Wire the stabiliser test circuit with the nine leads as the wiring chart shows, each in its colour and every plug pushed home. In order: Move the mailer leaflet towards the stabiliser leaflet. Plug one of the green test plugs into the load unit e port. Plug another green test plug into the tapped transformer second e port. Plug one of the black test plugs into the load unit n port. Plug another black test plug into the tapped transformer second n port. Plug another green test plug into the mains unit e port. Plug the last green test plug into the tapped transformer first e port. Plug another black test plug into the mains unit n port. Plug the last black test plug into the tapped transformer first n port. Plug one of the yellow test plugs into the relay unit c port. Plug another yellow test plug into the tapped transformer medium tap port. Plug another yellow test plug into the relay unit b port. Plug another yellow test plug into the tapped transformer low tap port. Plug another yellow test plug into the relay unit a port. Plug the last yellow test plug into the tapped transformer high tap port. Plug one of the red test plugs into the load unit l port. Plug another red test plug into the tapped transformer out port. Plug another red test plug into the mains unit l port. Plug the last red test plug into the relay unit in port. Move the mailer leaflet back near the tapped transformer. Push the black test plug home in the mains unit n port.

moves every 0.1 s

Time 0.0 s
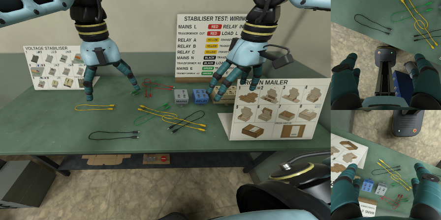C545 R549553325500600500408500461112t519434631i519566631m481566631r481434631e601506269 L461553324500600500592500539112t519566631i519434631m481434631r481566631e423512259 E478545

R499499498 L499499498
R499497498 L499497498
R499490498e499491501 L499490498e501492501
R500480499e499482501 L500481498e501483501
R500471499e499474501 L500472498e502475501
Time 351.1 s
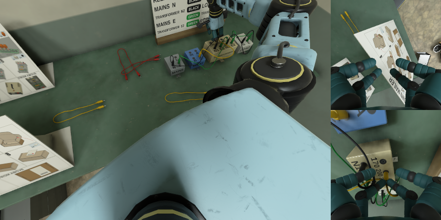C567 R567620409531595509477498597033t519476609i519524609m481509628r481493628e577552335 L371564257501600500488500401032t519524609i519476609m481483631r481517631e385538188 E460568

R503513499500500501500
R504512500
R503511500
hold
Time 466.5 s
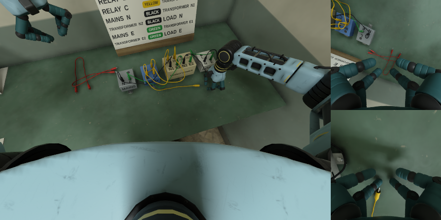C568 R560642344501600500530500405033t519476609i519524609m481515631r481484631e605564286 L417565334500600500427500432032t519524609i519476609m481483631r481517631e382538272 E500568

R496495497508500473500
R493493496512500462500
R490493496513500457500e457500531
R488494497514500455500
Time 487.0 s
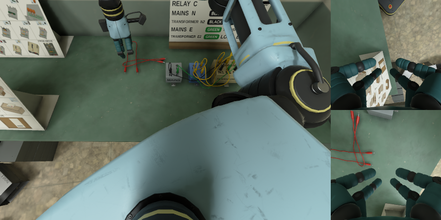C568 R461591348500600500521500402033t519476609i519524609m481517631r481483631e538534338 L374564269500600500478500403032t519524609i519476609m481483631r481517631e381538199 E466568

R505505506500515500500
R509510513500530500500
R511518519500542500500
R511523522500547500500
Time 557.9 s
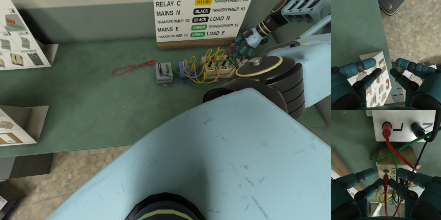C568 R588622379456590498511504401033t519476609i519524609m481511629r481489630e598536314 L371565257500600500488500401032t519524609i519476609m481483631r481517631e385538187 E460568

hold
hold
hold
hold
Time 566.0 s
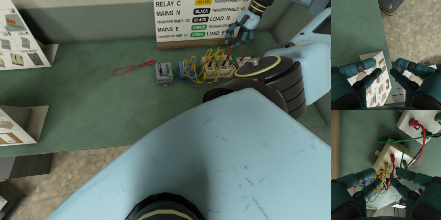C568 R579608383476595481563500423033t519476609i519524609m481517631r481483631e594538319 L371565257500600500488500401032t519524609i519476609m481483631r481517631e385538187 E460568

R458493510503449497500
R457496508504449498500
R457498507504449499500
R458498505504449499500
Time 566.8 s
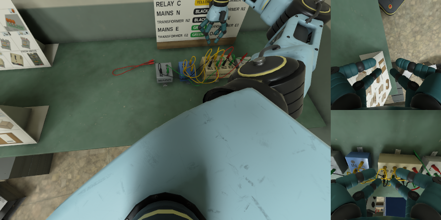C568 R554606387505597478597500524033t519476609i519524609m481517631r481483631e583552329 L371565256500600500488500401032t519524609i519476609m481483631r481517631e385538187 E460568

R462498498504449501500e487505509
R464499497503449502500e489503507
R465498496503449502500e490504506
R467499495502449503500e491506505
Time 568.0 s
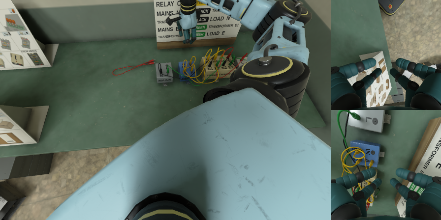C568 R523606384510599504465500594033t519476609i519524609m481517631r481483631e577555333 L371565256500600500488500401032t519524609i519476609m481483631r481517631e385538187 E460568

R474498496498448503500
R474498497498449503500
R473499498497449503500
R472499500497449502500
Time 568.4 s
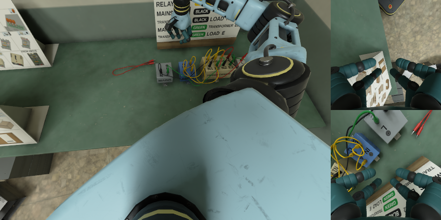C568 R515606383504600506420500560033t519476609i519524609m481517631r481483631e574557335 L371565256500600500488500401032t519524609i519476609m481483631r481517631e385538187 E460568

R469499501497449502500
R464500503497449501500
R459505505497450501500
R457521506497454500500
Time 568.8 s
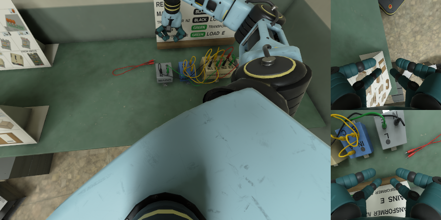C568 R505606384501600503401500515033t519476609i519524609m481517631r481483631e565560338 L371565256500600500488500401032t519524609i519476609m481483631r481517631e385538186 E460568

R460541506498459500500
R468560504499469500500
R479571503500479500500
R489569501500488500500e479520497
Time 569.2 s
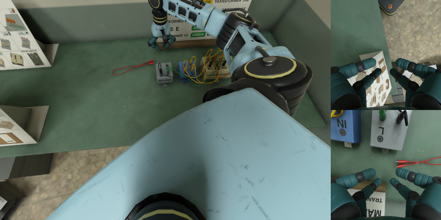C568 R493622386500600499404500471033t519476609i519524609m481517631r481483631e554566339 L371565256500600500488500401032t519524609i519476609m481483631r481517631e385538186 E460568

R495560500501494500500
R499539500
R501521499
hold
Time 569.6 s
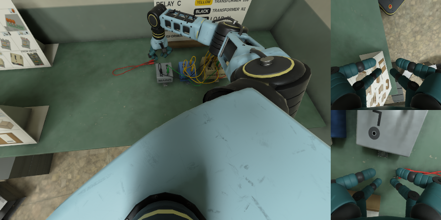C568 R491637386500600500406500465033t519476609i519524609m481517631r481483631e550570338 L371565256500600500488500401032t519524609i519476609m481483631r481517631e385538186 E460568

hold
hold
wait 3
R501500499
R501501499500499500500
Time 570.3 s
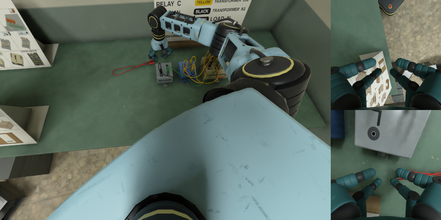C568 R491637386500600500406500466033t519476609i519524609m481517631r481483631e550570338 L371565256500600500488500401032t519524609i519476609m481483631r481517631e385538186 E460568

hold
hold
hold
hold
Rm500489498r500512498
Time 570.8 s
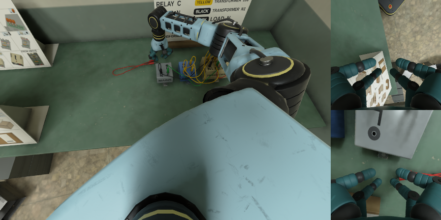C568 R491638386500600500406500465033t519476609i519524609m481517631r481483631e550571338 L371565256500600500488500401032t519524609i519476609m481483631r481517631e385538186 E460568

hold
Rm500489498r500511498
Rm500494499
hold
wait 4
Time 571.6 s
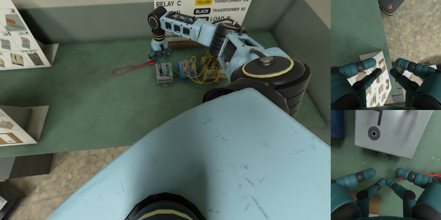C568 R491638386500600500406500465033t519476609i519524609m481507630r481493630e550571338 L371565256500600500488500401032t519524609i519476609m481483631r481517631e385538186 E460568

R501505499
R501511499500501501500
R501514498
R501512498
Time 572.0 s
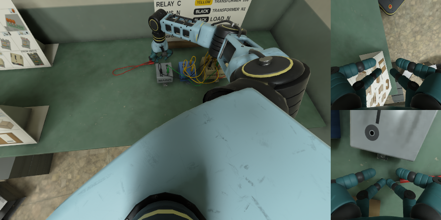C568 R491640386500600500406500466033t519476609i519524609m481507630r481493630e550571338 L371565256500600500488500401032t519524609i519476609m481483631r481517631e385538186 E460568

R501508499500500500500
R501504499
hold
hold
hold
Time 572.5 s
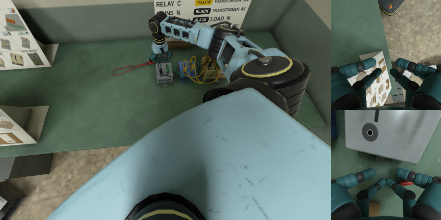C568 R491643386500600500406500466033t519476609i519524609m481507630r481493630e549572337 L371565256500600500488500401032t519524609i519476609m481483631r481517631e385538186 E460568

hold
R501500499
R501501499
hold
R500502499
R496502498
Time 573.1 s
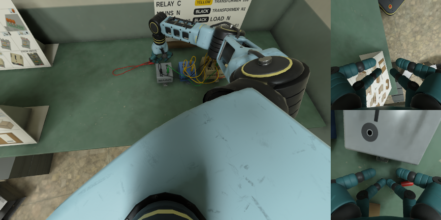C568 R491643386500600500406500466033t519476609i519524609m481507630r481493630e549572337 L371565256500600500488500401032t519524609i519476609m481483631r481517631e385538186 E460568

R490502496
R482501493r500503499
R475501490r500505498
R471501488r500507497
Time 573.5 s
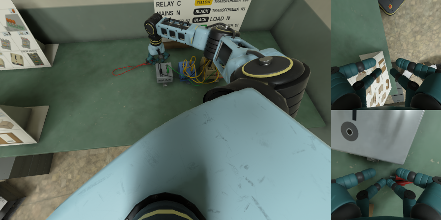C568 R486643384500600500406500466033t519476609i519524609m481507630r481494630e545573337 L371565256500600500488500401032t519524609i519476609m481483631r481517631e385538187 E460568

R469501489r500508496
R472501497r500505498
R477501507r500502499
R483501514
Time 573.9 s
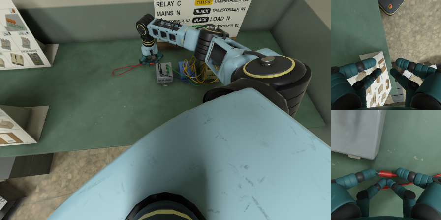C567 R477644384500600500406500466033t519476609i519524609m481506629r481494629e537574337 L371565256500600500488500401032t519524609i519476609m481483631r481517631e385538187 E460568

R489501515
R494501511r500502500
hold
hold
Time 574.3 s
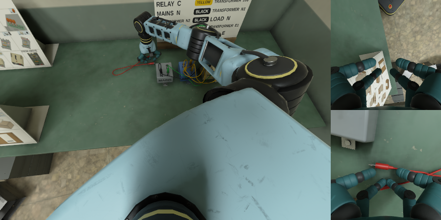C568 R475643388500600500406500465033t519476609i519524609m481507630r481494630e531573337 L371565256500600500488500401032t519524609i519476609m481483631r481517631e385538187 E460568

hold
R501501500
hold
hold
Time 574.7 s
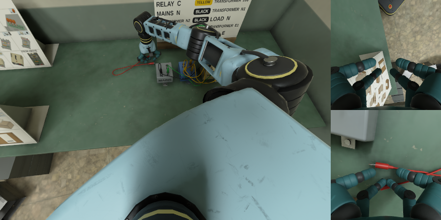C567 R475643388500600500406500465033t519476609i519524609m481507630r481494630e530573337 L371565256500600500488500401032t519524609i519476609m481483631r481517631e385538187 E460568

Rr500502499
R502500498r500504498
R504495493
R506487488r500503499
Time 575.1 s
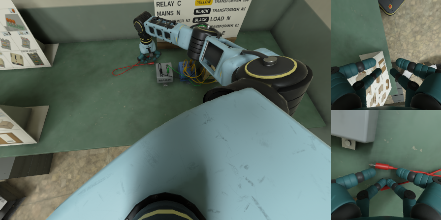C568 R475643387500600500406500465033t519476609i519524609m481507630r481494630e531573336 L371565256500600500488500401032t519524609i519476609m481483631r481517631e386538186 E460568

R506475488r500502499
R504467492
R503472496
Rr500502499
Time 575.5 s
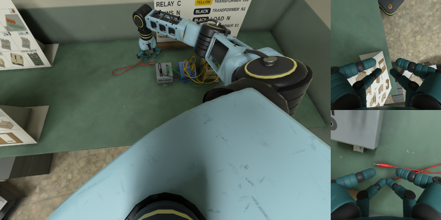C568 R476635385500600500406500465033t519476609i519524609m481507630r481493630e537571338 L371565256500600500488500401032t519524609i519476609m481483631r481517631e385538186 E460568

hold
hold
hold
hold
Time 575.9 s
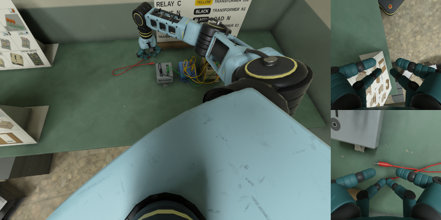C568 R476634384500600500406500466033t519476609i519524609m481507630r481493630e538571338 L371565256500600500488500401032t519524609i519476609m481483631r481517631e385538186 E460568

hold
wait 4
Rm500510501r500490501
hold
hold
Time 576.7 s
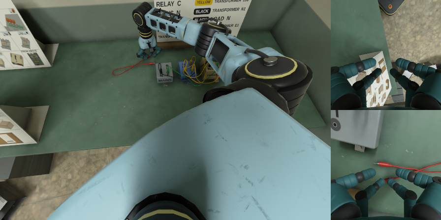C568 R476634384500600500406500465033t519476609i519524609m481512630r481488630e538571338 L371565256500600500488500401032t519524609i519476609m481483631r481517631e385538186 E460568

hold
hold
hold
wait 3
R501481499
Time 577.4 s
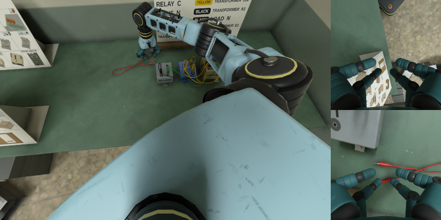C568 R476634384500600500406500465033t519476609i519524609m481517631r481483631e538571338 L371565256500600500488500401032t519524609i519476609m481483631r481517631e385538186 E460568

R501462499
R501441498
R501428496
R502421493
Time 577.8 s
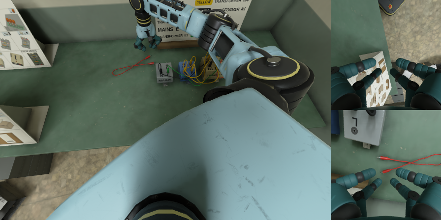C568 R476616384499600501406499466033t519476609i519524609m481517631r481483631e540566340 L371565256500600500488500401032t519524609i519476609m481483631r481517631e385538186 E460568

R502421487e502472508
R503433472499500499500
R505449454e517482504
R507467437e526489501
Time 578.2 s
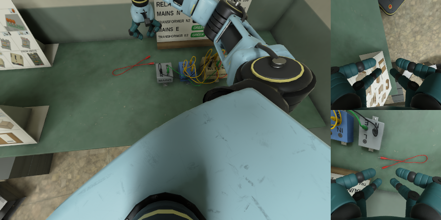C568 R477596375500600501406500466033t519476609i519524609m481517631r481483631e544559342 L371565256500600500488500401032t519524609i519476609m481483631r481517631e385538186 E460568

R509481426e528489500
R509490420e525491499
R510494417
R509496419
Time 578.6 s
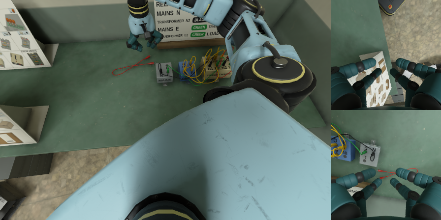C568 R479592351500600502406500466033t519476609i519524609m481517631r481483631e553556342 L371565256500600500488500401032t519524609i519476609m481483631r481517631e385538187 E460568

R509497425e508500498
R507499446e505496500
Re501497500
R503500486
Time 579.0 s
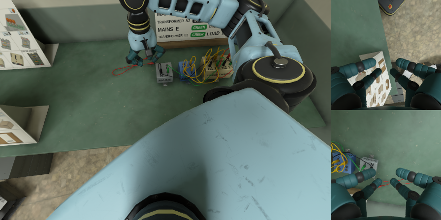C568 R481591335500600501406500466033t519476609i519524609m481517631r481483631e555555342 L371565256500600500488500401032t519524609i519476609m481483631r481517631e385538187 E460568

hold
hold
hold
hold
B503504500
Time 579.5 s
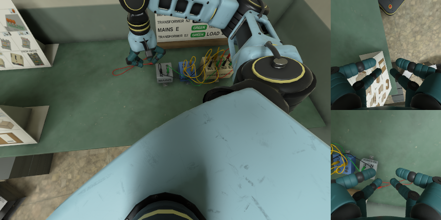C568 R481591334500600500406500465033t519476609i519524609m481517631r481483631e555556342 L371565256500600500488500401032t519524609i519476609m481483631r481517631e385539186 E460568

B509512500
B515521500
B520530499
B526537499
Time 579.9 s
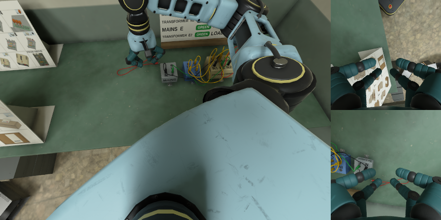C568 R481592334500600499406500465033t519476609i519524609m481517631r481483631e553556341 L371565256500600500488500401032t519524609i519476609m481483631r481517631e384539186 E460568

B531543499
B534548500
B536552499
B538554499
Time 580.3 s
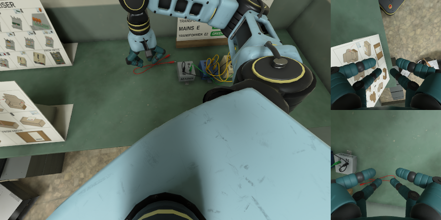C568 R481592334500600500406500465033t519476609i519524609m481517631r481483631e555556341 L371565257500600500488500401032t519524609i519476609m481483631r481517631e385539187 E460568

B539555499
B539555499
B538553499
B535550499
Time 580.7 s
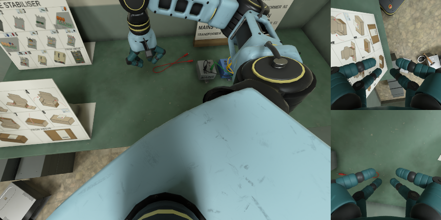C568 R482592334500600500406500465033t519476609i519524609m481517631r481483631e556556342 L371566256500600500488500401032t519524609i519476609m481483631r481517631e386539187 E460568

B532546500
B528540500
B523532499
B517524499
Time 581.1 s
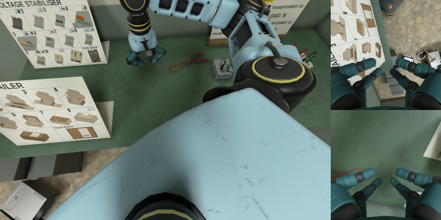C567 R482591334501600500406501465033t519476609i519524609m481517631r481483631e557556342 L372566256500600500488500401032t519524609i519476609m481483631r481517631e387538187 E460568

B511516500
B505508500
hold
hold
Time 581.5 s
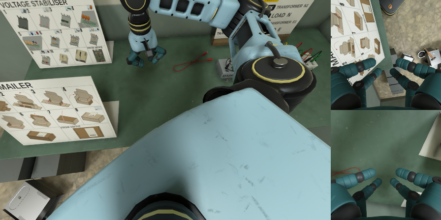C568 R482591334500600500406500465033t519476609i519524609m481517631r481483631e557555341 L372565256500600500488500401032t519524609i519476609m481483631r481517631e386538186 E460568

hold
hold
hold
hold
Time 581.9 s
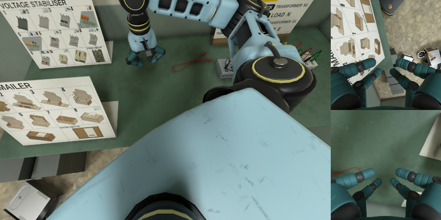C568 R481592334500600500406500465033t519476609i519524609m481517631r481483631e555556342 L371565256500600500488500401032t519524609i519476609m481483631r481517631e385539187 E460568

hold
hold
hold
hold
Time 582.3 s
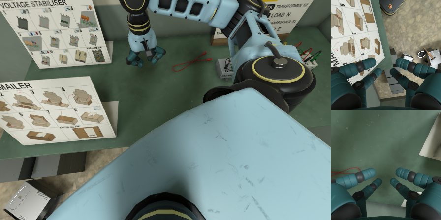C568 R481591334500600500406500465033t519476609i519524609m481517631r481483631e555556342 L371565256500600500488500401032t519524609i519476609m481483631r481517631e385539187 E460568

hold
R514502511493488497500
R529504523486476493500
R545508537481467489500e517491497
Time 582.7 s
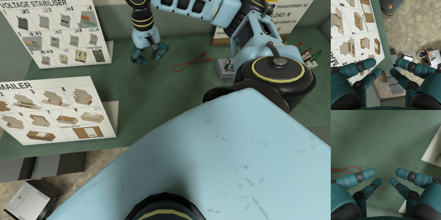C568 R485592337504600494410501456033t519476609i519524609m481517631r481483631e557555341 L371565256500600500488500401032t519524609i519476609m481483631r481517631e386539187 E460568

R554511545479463486500e512484499
R557514549480461483500e505481501
R556517549481459481500e493481504
R552520547484458478500e484478506
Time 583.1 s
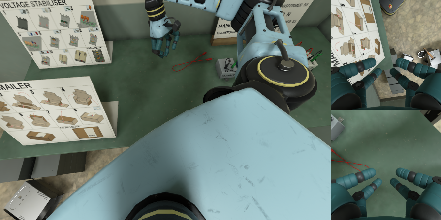C568 R503597353530593478440500420033t519476609i519524609m481517631r481483631e560550341 L371565256500600500488500401032t519524609i519476609m481483631r481517631e385538186 E460568

R549522545486458475500e476476507
R545523542490458473500e471476506 Le500498501
R544524541493457472500e469477505
R543525540497457471500e472485504
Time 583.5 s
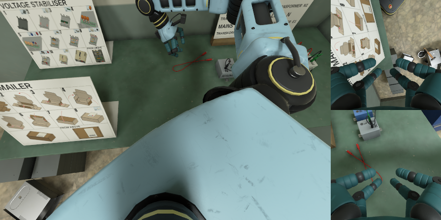C568 R518605367562578488482499402033t519476609i519524609m481517631r481483631e553544343 L371566256500600500488500401032t519524609i519476609m481483631r481517631e385538186 E460568

R543526540500457470500e479492502
R544528539503457471500e488505502
R546530540505458472500
R550532541507460474500
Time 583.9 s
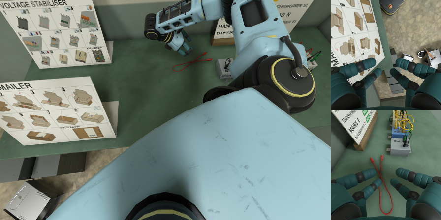C568 R532614381581555522526500404033t519476609i519524609m481517631r481483631e549543343 L371566256500600500488500401032t519524609i519476609m481483631r481517631e386538186 E460568

R554534543509463477500e518521497
R556537543510467481500e525530495
R555540542509472485500e531537491
R546542534508479489500e521539491
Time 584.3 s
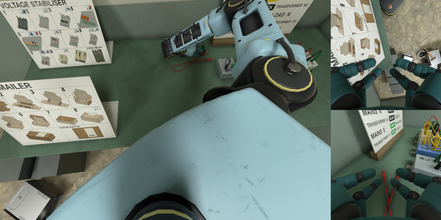C568 R549625395578535553556500417033t519476609i519524609m481517631r481483631e555551342 L371565256500600500488500401032t519524609i519476609m481483631r481517631e385538186 E460568

R534540524506485492500e512537491
R520529513e506526493
R509517505502494498500e502515496
hold
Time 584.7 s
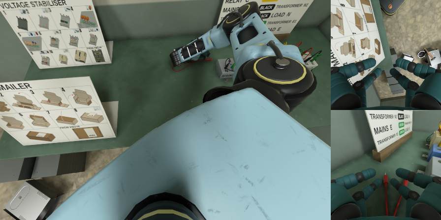C568 R555634400574528561564499423033t519476609i519524609m481517631r481483631e558561340 L371565256500600500488500401032t519524609i519476609m481483631r481517631e385538186 E460568

hold
hold
hold
hold
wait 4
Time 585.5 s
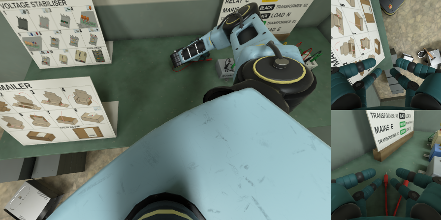C568 R555635401573528562565500424033t519476609i519524609m481517631r481483631e558561340 L371566256500600500488500401032t519524609i519476609m481483631r481517631e385538186 E460568

R502507502500502501500
R504514504500503501500
R504518504
R503516502
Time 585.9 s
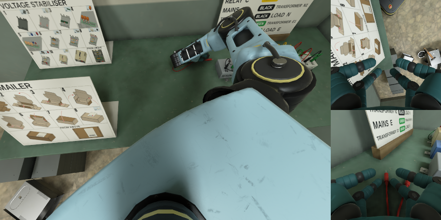C568 R556638402574529561563500422033t519476609i519524609m481517631r481483631e556563340 L371566256500600500488500401032t519524609i519476609m481483631r481517631e385538186 E460568

R502510500
R501505499
hold
hold
